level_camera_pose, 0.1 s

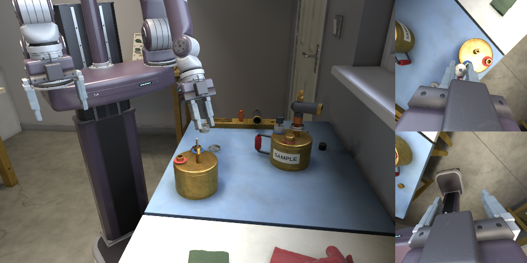R -341 214 629, 0 100 0, -80 0 -59, 94. L 3 313 723, 19 90 -40, -91 1 -42, 28. Base. Camera 486, -2 42 91, 100 5 0
R415554407500600500420500441094 L501578431519590460409501458028 B500500500

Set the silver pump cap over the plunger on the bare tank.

L496579427516590458407500464000
